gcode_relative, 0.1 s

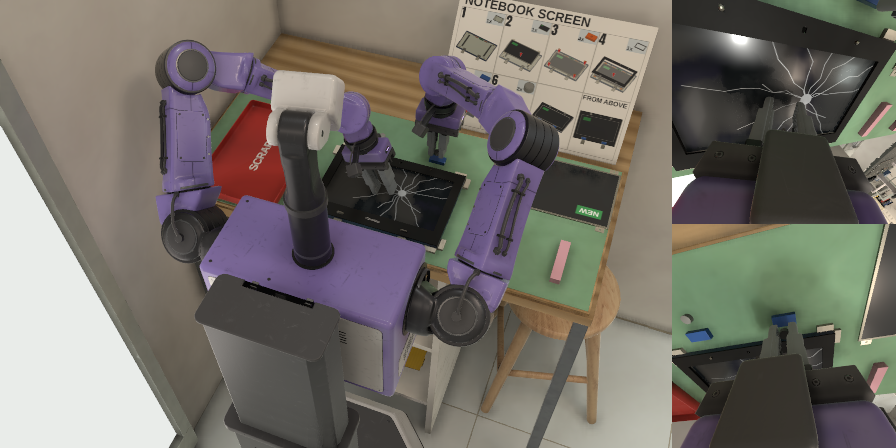R 551 -64 53, 0 0 -100, -2 -100 0, 13. L 422 17 36, 0 -33 -94, -1 -94 33, 29. Base. Camera -566 -350 1228, 56 28 -78, 38 -92 -6

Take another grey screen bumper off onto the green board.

T1 G91 G1 X5.8 Y-0.3 Z-6.9 A0.0 B0.0 C0.0 S0.0
T2 G91 G1 X0.0 Y0.0 Z0.0 A0.0 B0.0 C0.0 S30.1
